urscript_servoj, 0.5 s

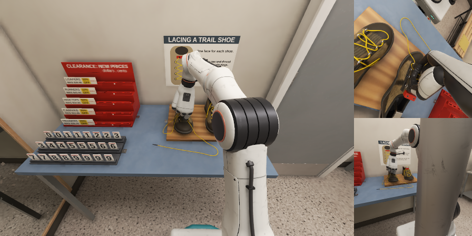R joints -10 25 72 -21 99 159, 693 127 101, 59 12 -80, -81 11 -58, 0, tips 24 58 154, 26 76 156, 9 64 89, -14 60 79, -31 60 72. Torso joints 309. Base. Camera 27 158 587, 78 1 -63, 2 -100 0
servoj([-0.1701, 0.4379, 1.2563, -0.3645, 1.7266, 2.7726])
rq_move(255)
set_thumb([0.024, 0.058, 0.154])
set_index([0.026, 0.076, 0.156])
set_middle([0.009, 0.064, 0.089])
set_ring([-0.014, 0.060, 0.079])
set_little([-0.031, 0.060, 0.072])
set_torso([0.309])
set_base([0.000, 0.000, 0.0000])

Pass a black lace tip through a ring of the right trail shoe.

servoj([-0.1561, 0.4346, 1.2615, -0.3647, 1.7271, 2.7582])
set_thumb([0.028, 0.076, 0.143])
set_index([0.031, 0.058, 0.145])
set_ring([-0.015, 0.061, 0.079])
